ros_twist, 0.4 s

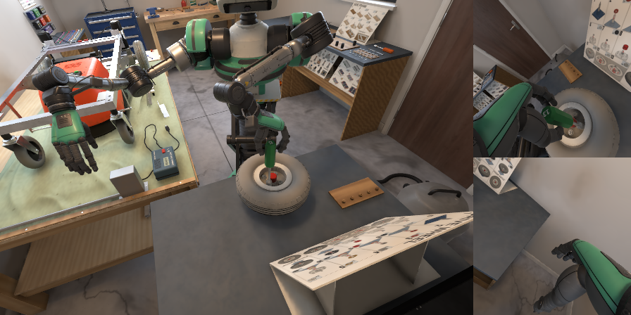R 584 -436 281, 0 0 -100, 89 46 0, 95, tips 15 -8 124, 21 102 126, 4 102 125, -12 103 122, -27 100 104. L 527 78 256, 1 -1 -100, 36 -93 1, 39, tips 15 -20 124, 24 -74 125, 7 -74 125, -10 -41 66, -22 -39 60. Base. Camera 1016 50 690, -72 -11 -69, -8 99 -7

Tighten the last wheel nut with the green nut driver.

right_twist: {linear: {x: 0.000, y: 0.000, z: 0.000}, angular: {x: 0.00, y: 0.00, z: 0.00}}
right_gripper: {position: 0.095}
right_thumb: {thumb_x: 0.000, thumb_y: 0.000, thumb_z: 0.000}
right_index: {index_x: 0.000, index_y: 0.000, index_z: 0.000}
right_middle: {middle_x: 0.000, middle_y: 0.000, middle_z: 0.000}
right_ring: {ring_x: 0.000, ring_y: 0.000, ring_z: 0.000}
right_little: {little_x: 0.000, little_y: 0.000, little_z: 0.000}
left_twist: {linear: {x: 0.000, y: 0.000, z: 0.000}, angular: {x: 0.00, y: 0.00, z: 0.00}}
left_gripper: {position: 0.031}
left_thumb: {thumb_x: 0.000, thumb_y: -0.010, thumb_z: 0.000}
left_index: {index_x: 0.000, index_y: 0.010, index_z: 0.000}
left_middle: {middle_x: 0.000, middle_y: 0.013, middle_z: 0.000}
left_ring: {ring_x: 0.000, ring_y: 0.000, ring_z: 0.000}
left_little: {little_x: 0.000, little_y: 0.000, little_z: 0.000}
cmd_vel: {linear: {x: 0.000, y: 0.000}, angular: {z: 0.000}}
